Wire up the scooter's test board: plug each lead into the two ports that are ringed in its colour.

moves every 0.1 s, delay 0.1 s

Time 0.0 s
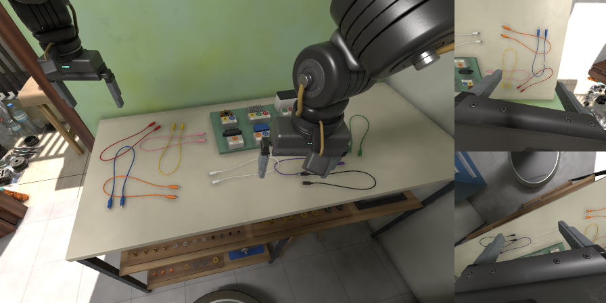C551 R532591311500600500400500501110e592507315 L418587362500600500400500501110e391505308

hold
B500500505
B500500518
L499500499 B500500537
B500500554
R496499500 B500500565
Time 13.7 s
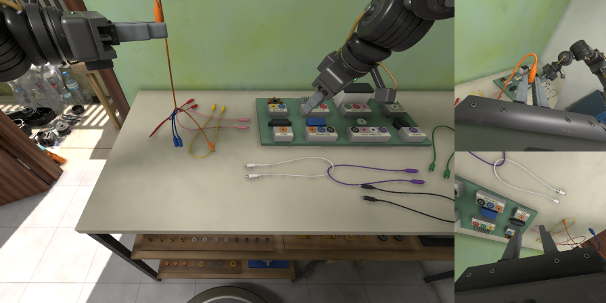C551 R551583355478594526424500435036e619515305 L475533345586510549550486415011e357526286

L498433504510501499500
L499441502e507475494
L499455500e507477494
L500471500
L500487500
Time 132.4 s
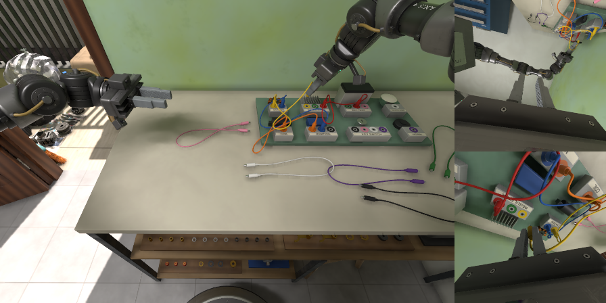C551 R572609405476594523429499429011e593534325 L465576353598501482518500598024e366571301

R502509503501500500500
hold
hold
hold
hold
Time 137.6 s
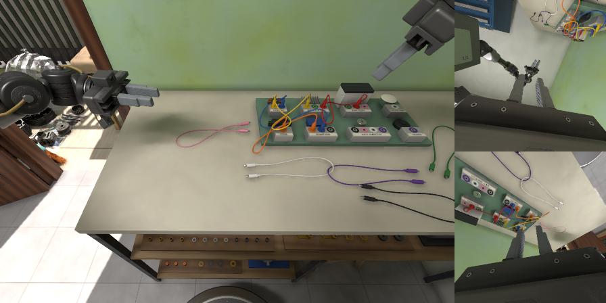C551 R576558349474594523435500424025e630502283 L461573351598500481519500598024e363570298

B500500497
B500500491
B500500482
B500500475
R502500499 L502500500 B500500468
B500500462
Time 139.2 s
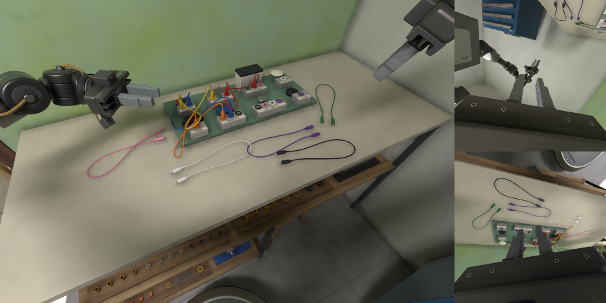C551 R576559349474594522435500424025e630502282 L462573351598500481519500598024e363570298

B500500412
B500500411
B499500410
B499500411
B499500409
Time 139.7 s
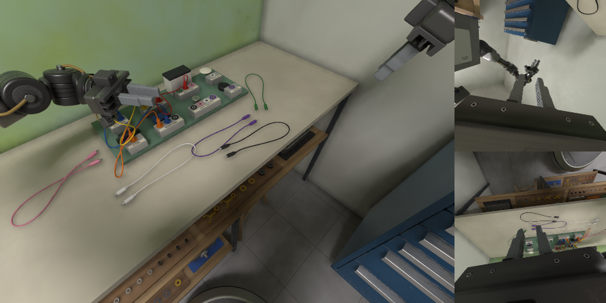C551 R576559349474594522435500424025e632502278 L462573351598500481519500598024e365570303

B499499410
L501500500 B499499413
B499499415
B500499418
B499499422
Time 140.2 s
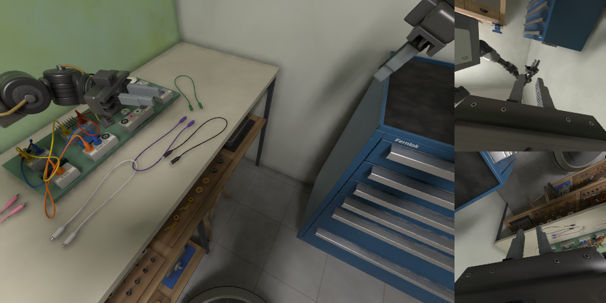C551 R576559349474594522435500424025e632502278 L462573351598500481519500598024e365570303

B499499426
B499499430
R499499499 B500499432
B499499440
L499500500 B499499446
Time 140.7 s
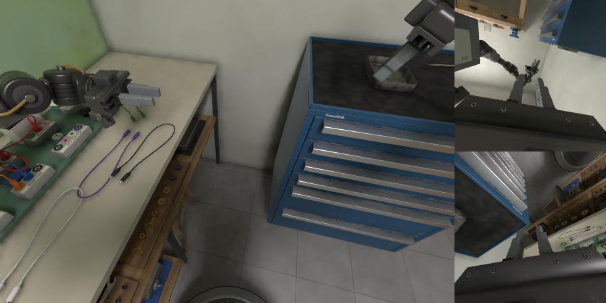C551 R576559349474594522435500424025e630502282 L462573351598500481519500598024e363570299

L498500499 B499499452
R498499500 B500499457
B499499464
B499499471
L499500500 B499499478
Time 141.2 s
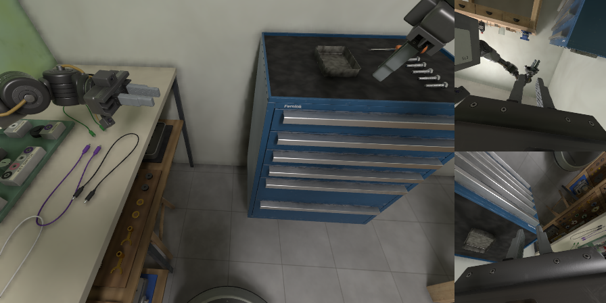C551 R576558349474594523435500424025e630502283 L462573351598500481519500598024e363570299

B500499485
R498500500 L498500499 B500499493
B503499498
B512499501
L500500501 B524499502
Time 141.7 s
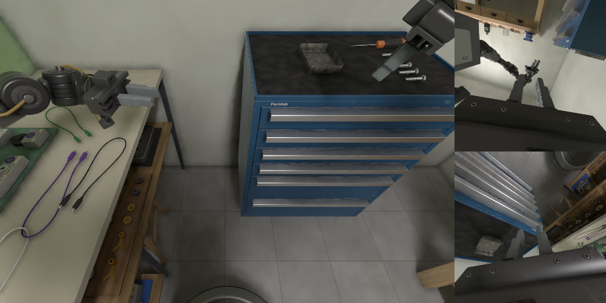C550 R576559349474594523435500424025e630502283 L461573351598500482518500598024e363570298

B536499507
B546500512
B555501512
R499500502 B562501511
B568501509
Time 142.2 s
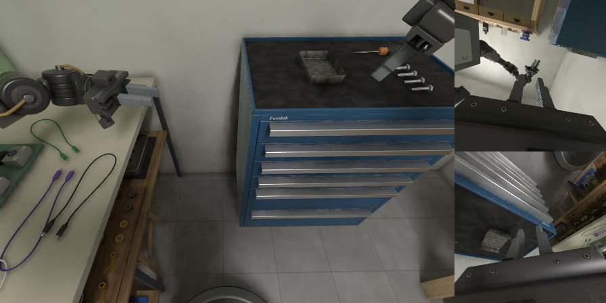C551 R576559349474594522435500424025e630502283 L461573351598500482518500598024e363570298

B569502507
B569502507
B569502505
B566502503
B559502503
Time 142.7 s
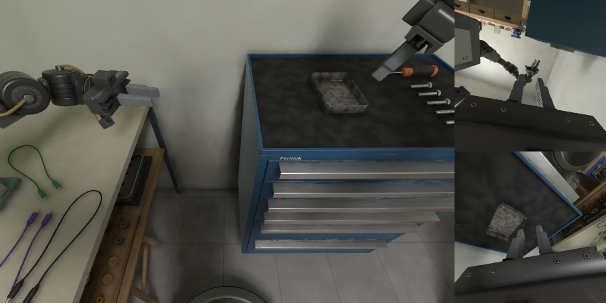C551 R576558349474594522435500424025e630502283 L461573351598500481519500598024e363570298

B551502501
B541502499
B532502498
B520502497
B508502497
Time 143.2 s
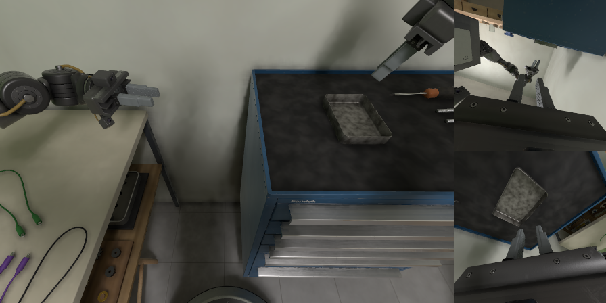C551 R576559349474594522435500424025e630502282 L461573351598500481519500598024e363570298

B501502501
B499502509
B499502518
B500502526
R498501502 L498501501 B500502533
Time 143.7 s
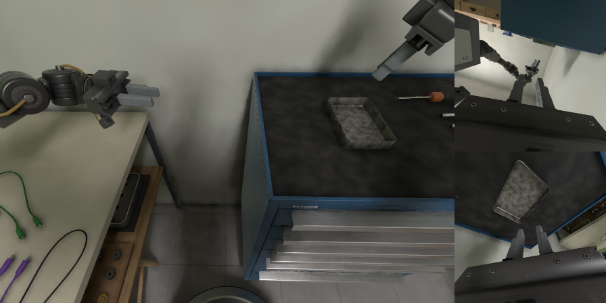C550 R576558349474594523435500424025e629502283 L461573351598500481519500598024e362570299

B500502540
R499499499 L499499498 B500502546
R499499499 B500502552
B500502557
R499500501 B500502563
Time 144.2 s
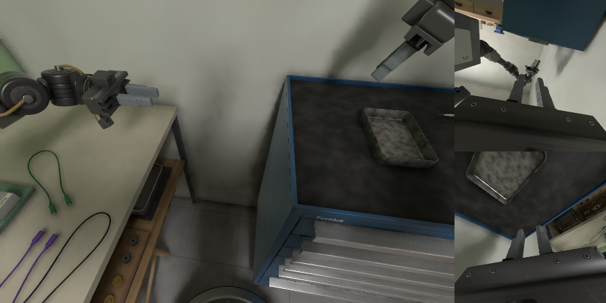C550 R576558349474594523435500424025e629502283 L461573351598500481519500598024e362570298

L499500500 B500502569
B499502573
B499502577
B499502581
R499500500 B500502584
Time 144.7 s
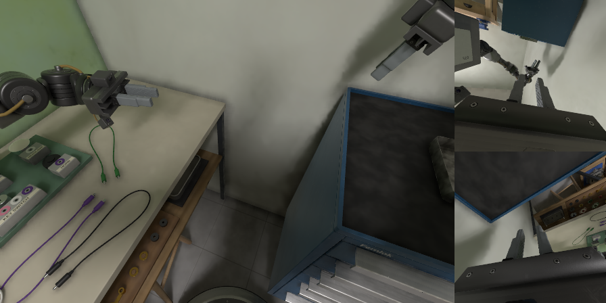C551 R575558349474594522435500424025e629502283 L461573351598500481519500598024e362570298

L499500500 B500502586
B499502588
B499502588
B499502591
B499502592
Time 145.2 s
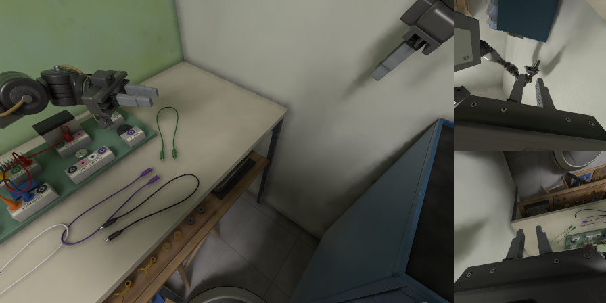C551 R575559349474594522435500424025e629502283 L461573351598500481519500598024e363570298

B499502590
B499502588
B499502587
B499502585
B499502581
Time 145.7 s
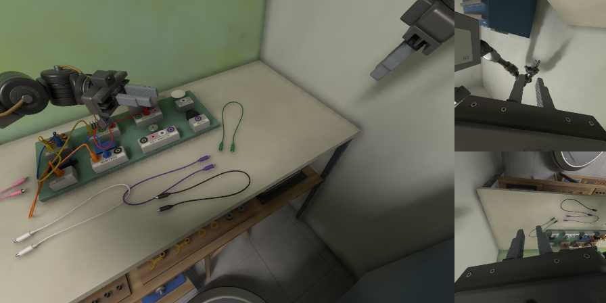C551 R575559349474594522435500424025e629502283 L461573351598500481519500598024e362570298

B498502577
B498502573
B498503570
B498503566
B498503560
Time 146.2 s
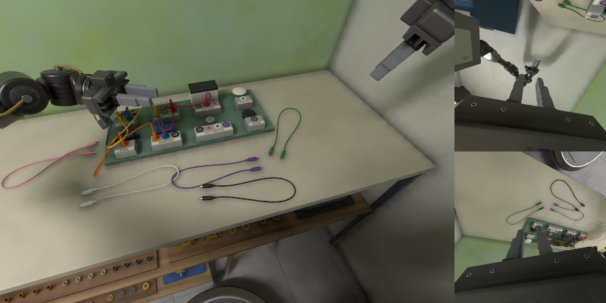C551 R575559349474594522435500424025e629502283 L461573351598500481519500598024e362570298

R501500499 L501500500 B498503554
B498503548
B498503541
B498503536
B499503528
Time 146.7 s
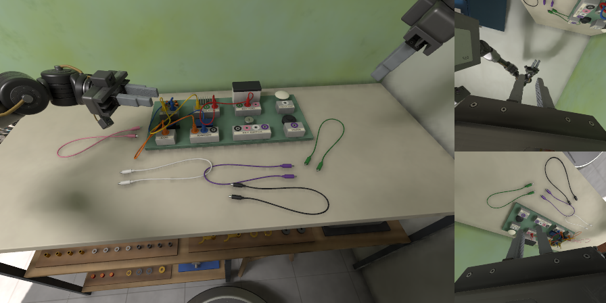C551 R575559349474594522435500424025e630502283 L461573351598500481519500598024e363570298

R501500500 L501500500 B499503521
B499503513
R502500499
L502499500
hold
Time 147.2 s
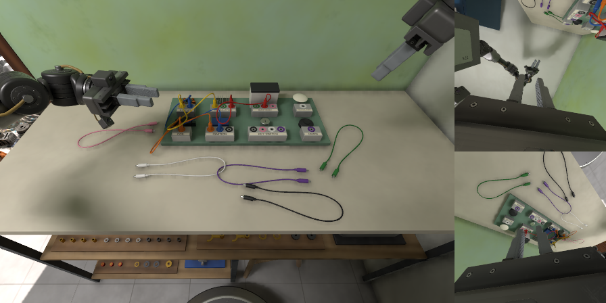C551 R576559349474594522435500424025e630502283 L461573351598500482518500598024e363570298

hold
R500500501
hold
hold
hold
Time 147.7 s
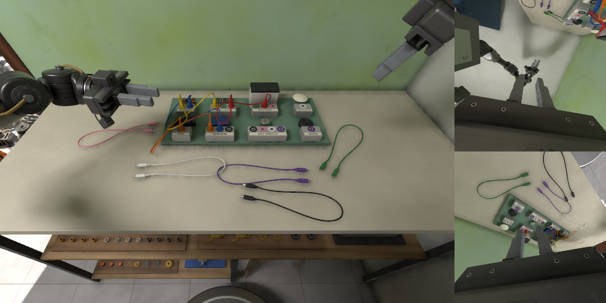C551 R576558349474594522435500424025e630502283 L461573351598500481519500598024e363570298

L504499498501500504503 B500500500
L510499496502500510500
L523504492504500520500
L534512489506500528500
L543522485508501534500
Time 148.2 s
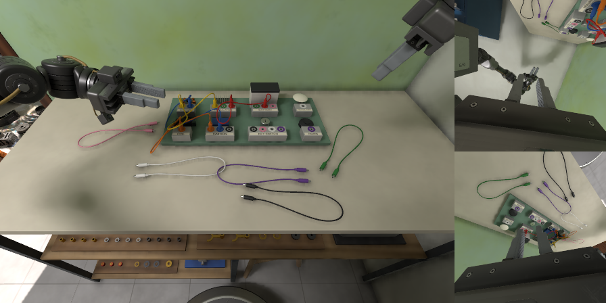C551 R576558349474594522435500424025e630502283 L467574349597516482518500598027e364565300

L545528484508501537500
L546532483508501537500
L545532484508501536500e555456540
L544533484508501534500e566457539
L544534485507501534500e578459538
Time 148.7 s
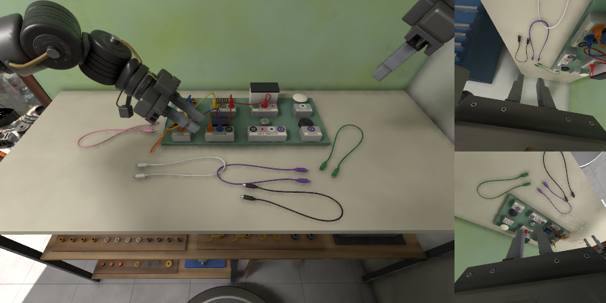C551 R576559349474594522435500424025e630502283 L487587342572568486521498598027e380546316

L544535485507501533500e590463533
L544536485507501532500e601466526
L542537485507501532500e609474517
L540538485506501531500e614483507
L536537486505501528500e609489497
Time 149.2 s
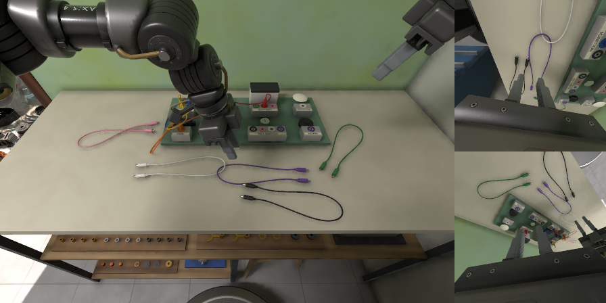C551 R576558349474594522435500424025e630502283 L507604335528596495524499597027e422529329

L531534488505501524500e596490487
L520527492503501515500e566495487
L512521495502501508500e537503492
L504512499
hold
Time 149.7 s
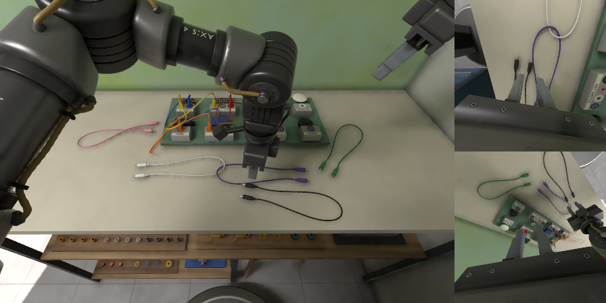C550 R576558349474594522435500424025e629502283 L518618331500600500525500597027e459526326

hold
hold
hold
hold
L495505500498499493491
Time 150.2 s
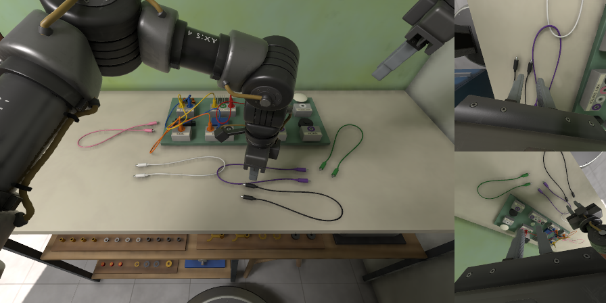C551 R576558349474594522435500424025e629502283 L518618331500600500525500597027e461527326

L492511501497498487500
L487521502496498481500
L486529502495498481500
L490533500496499486500
L495531499498500493500
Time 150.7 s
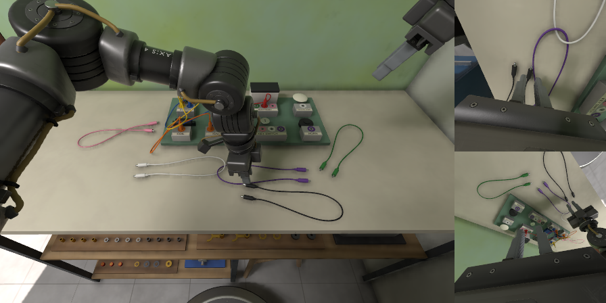C551 R576558349474594522435500424025e630502283 L514627331522597495523500597018e443536331

L501524499
L502516500
L501508500
hold
L499501500500500500482
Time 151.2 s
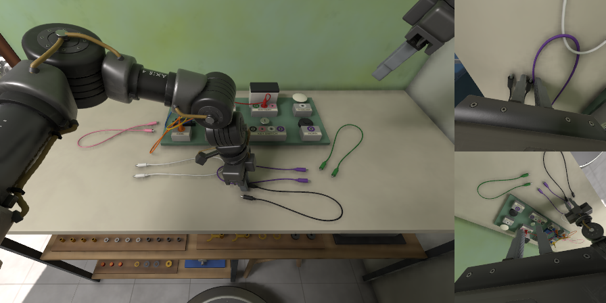C551 R576558349474594523435500424025e630502283 L514635331525597494523500597018e439546333

hold
hold
hold
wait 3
L500496500
L500489500
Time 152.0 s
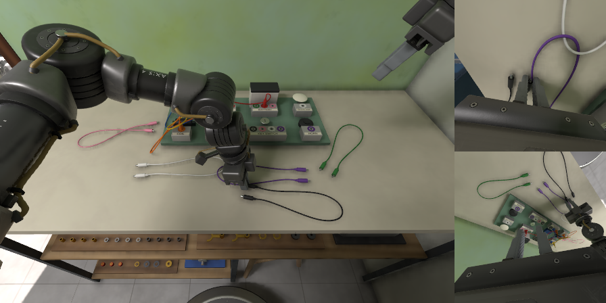C550 R576558349474594522435500424025e630502283 L514635331525597494523500597011e439546333

L500479500e500481498
L500473500
L499474500
L500482500
L499491500
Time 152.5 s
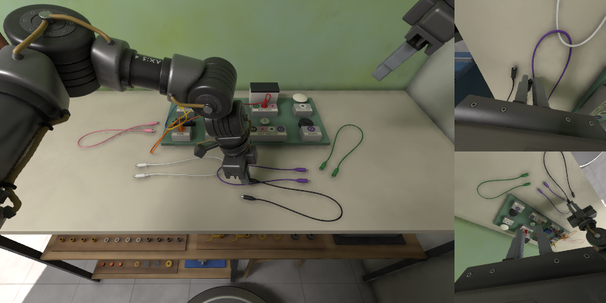C551 R576558349474594522435500424025e630502283 L514626331525597494523500597011e438539332

L500496500
hold
hold
hold
hold
R496496501500500500512 L500493500
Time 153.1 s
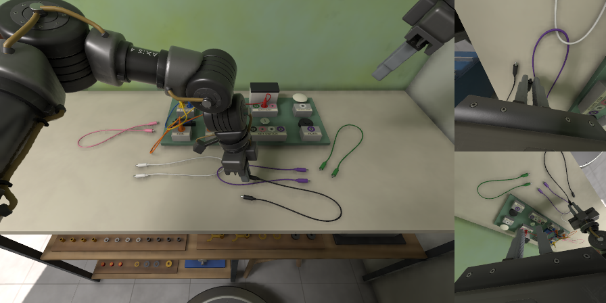C551 R576558349474594522435500424025e630502283 L514624331525597494523500597011e438537332

R490493502 L500482500
R476492504500498500500 L498465504501499498500
R464495506500496501500 L495452508501498494500
R454499509501495501500 L490448517502495484500
R450503511501495501500 L486452524502493475500e426501492
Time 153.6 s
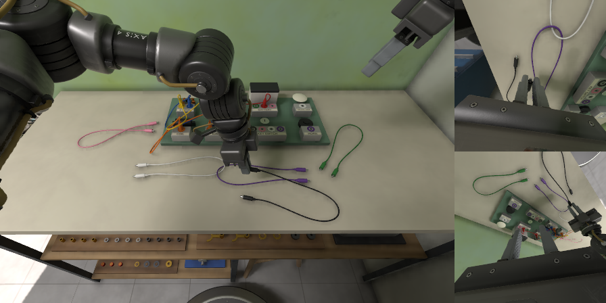C550 R569556350473594522436500423037e625500286 L513613332528596495522499598011e434531331

R449505511501495501500 L483460529502491467500e413520488
R449506511501495501500e470495523 L483463531502490464500e413535484
R450507511501495502500e469497523 L483466533502490462500e418549479
R451508511501495501500e467498523 L484468534501491461500e430556476
R451510511501495502500e466502524 L485470536501491460500
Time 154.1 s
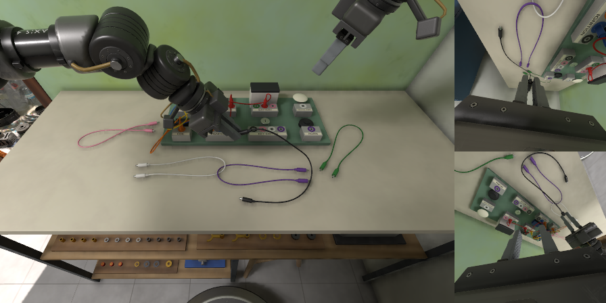C551 R546559356471593521443500418037e612498297 L507594345569572504505489599011e399540325

R451510511501495501500 L486471537500492459500
R451511511501495502500 L488472537500492458500
R453511511501495501500 L490473536500493457500
R457511511501496501500 L495476532500494459500
R463510511501497501500 L499481528500496464500
